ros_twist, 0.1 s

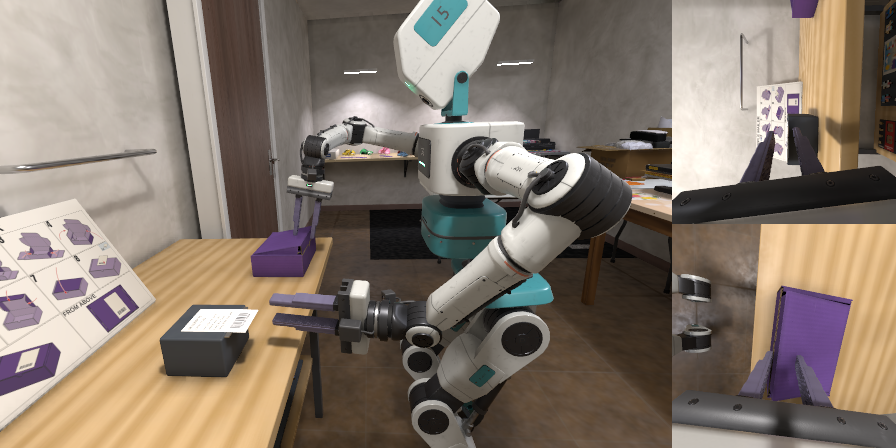R 495 -24 893, 19 -1 -98, 98 -3 20, 42. L 467 426 881, 99 -14 2, 0 -16 -99, 34. Base. Camera 302 1004 1206, 9 -96 -27, -100 -8 -4

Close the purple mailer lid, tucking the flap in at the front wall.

right_twist: {linear: {x: 0.000, y: 0.003, z: -0.023}, angular: {x: 0.02, y: 0.68, z: -0.01}}
right_gripper: {position: 0.042}
left_twist: {linear: {x: 0.014, y: 0.072, z: -0.004}, angular: {x: 0.39, y: -0.09, z: -0.06}}
left_gripper: {position: 0.034}
cmd_vel: {linear: {x: 0.000, y: 0.000}, angular: {z: 0.00}}
